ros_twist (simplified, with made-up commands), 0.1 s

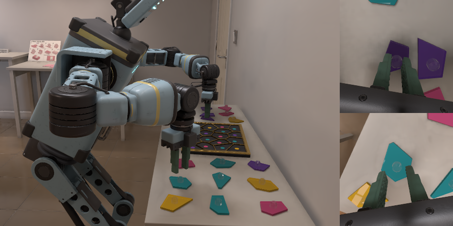R 346 -377 55, 0 1 -100, 70 72 0, 31. L 479 257 21, 0 0 -100, 25 97 0, 17. Base. Camera 334 -1221 472, -2 96 -29, 100 3 2

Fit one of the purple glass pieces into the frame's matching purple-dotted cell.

right_twist: {linear: {x: 0.000, y: 0.000, z: 0.000}, angular: {x: 0.00, y: 0.00, z: 0.00}}
right_gripper: {position: 0.031}
left_twist: {linear: {x: 0.000, y: 0.000, z: 0.000}, angular: {x: 0.00, y: 0.00, z: 0.00}}
left_gripper: {position: 0.000}
cmd_vel: {linear: {x: 0.000, y: 0.000}, angular: {z: 0.00}}
